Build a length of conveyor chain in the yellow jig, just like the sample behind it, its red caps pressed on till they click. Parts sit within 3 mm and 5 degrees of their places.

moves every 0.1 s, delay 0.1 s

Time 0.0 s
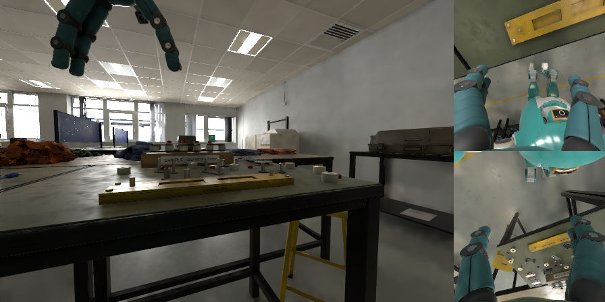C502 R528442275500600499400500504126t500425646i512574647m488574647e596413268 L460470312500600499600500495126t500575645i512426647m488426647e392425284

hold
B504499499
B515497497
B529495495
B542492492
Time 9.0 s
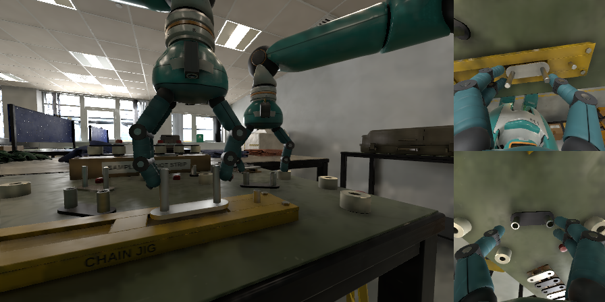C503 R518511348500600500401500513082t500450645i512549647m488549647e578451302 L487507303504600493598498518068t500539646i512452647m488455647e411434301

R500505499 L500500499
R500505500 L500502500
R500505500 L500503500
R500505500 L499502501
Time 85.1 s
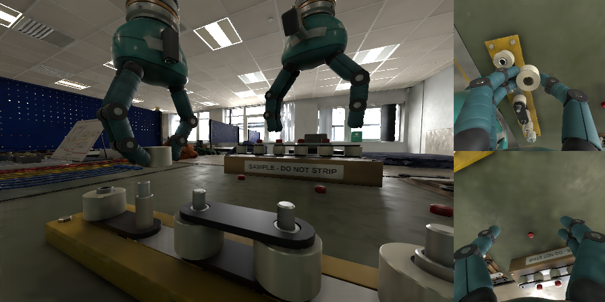C502 R532488319500600500427499568099t500441646i512557647m488556646e599437286 L475500303500600501566500575030t500523645i512477647m488477647e400433296

R561493526500494499500 L505501476
R560494525500494499500 L504504485
R560496525500495499500i500500501 L502505492
R560499525500494499500e512505489
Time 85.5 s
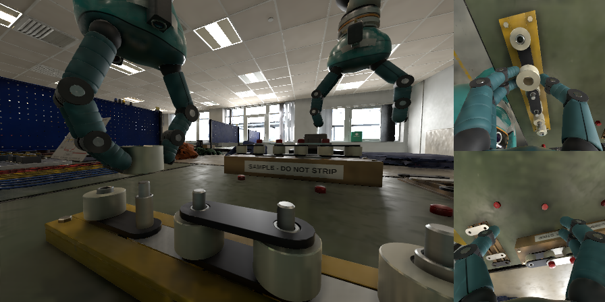C502 R559485329499600500421500561100t500441646i512557646m488558647e611441277 L477500292500600500566500575030t500523645i512477647m488477647e403430295

R560501526500494499500e509505491 L500501500
R560505525500494499500e506507496
R561511525500494499500e504509499
R560516526501494499500e501508503
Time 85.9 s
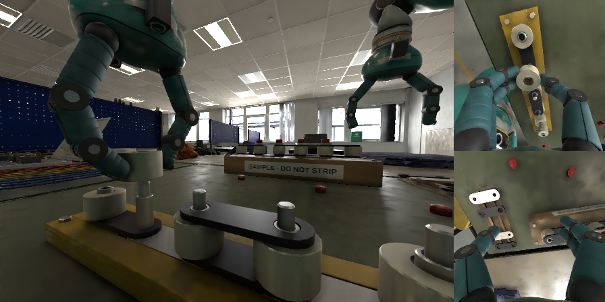C502 R586485340499600499416500554100t500441646i512557647m488558647e615444273 L477501291500600500566501575030t500523645i512477647m488477647e403430296

R559521525501494499500
R553528523500495499500
R546533520500495499500
R535535516501496499500
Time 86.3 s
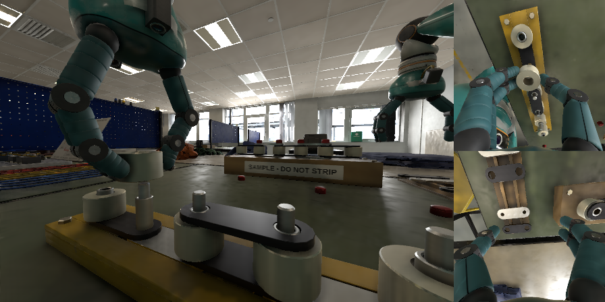C502 R611495350499600499412500547100t500441646i512557647m488558647e614449277 L477502291500600500566500575030t500523645i512477647m488477647e403430296

R525534512501497499500
R515529508
R507523505
R503515502
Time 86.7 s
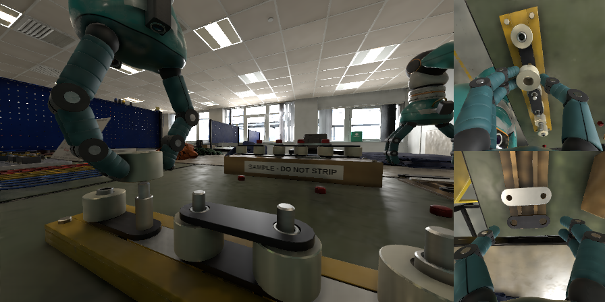C503 R623509355499600499410500543100t500441646i512557647m488558647e612456281 L477502291500600500566500575030t500523645i512477647m488477647e403430295

R500509501
R499504500
hold
R500500500
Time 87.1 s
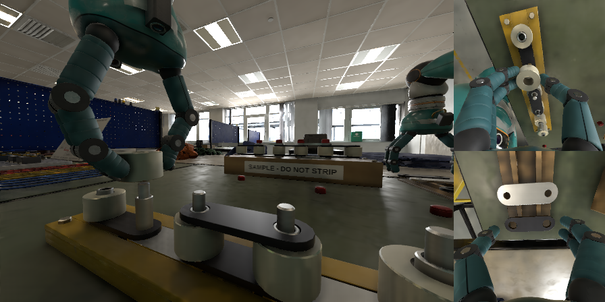C502 R624513355500600500410500543100t500441646i512557647m488558647e612458282 L477502291500600500566500575030t500523645i512477647m488477647e403430295

hold
hold
R500502500 L501501500
R500504500 L502502501
R500507500 L501504501
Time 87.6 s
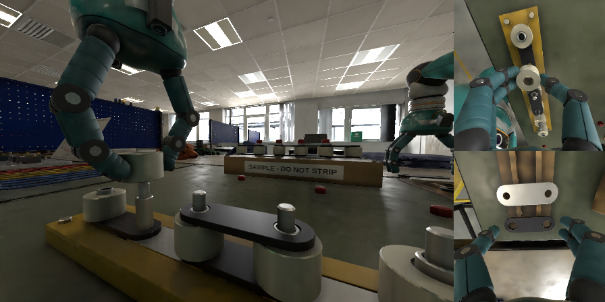C502 R624514355500600500410500543100t500441646i512557647m488558647e613458281 L477502291500600500566500575030t500523645i512477647m488477647e403430296

R500509501 L500505500
R500508501 L500507500
R500505500 L500509500501501500500
L500511500
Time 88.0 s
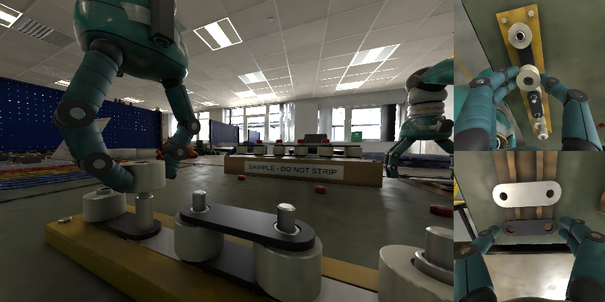C503 R624517356500600500410500543100t500441646i512557647m488558647e613460282 L477505292500600500566500575030t500523645i512477647m488477647e404432296

R500501500 L500512500500500500500
L500513500
L500512500
L500511500
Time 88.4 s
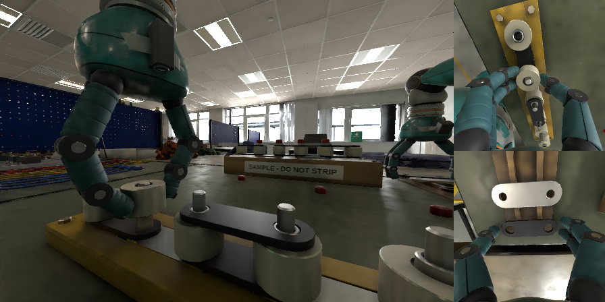C503 R624518356500600500410500543100t500441646i512557647m488558647e613460282 L477510291500600500567500575029t500523645i512477647m488477647e404434298

L500509500
L500506500
L500504500
hold
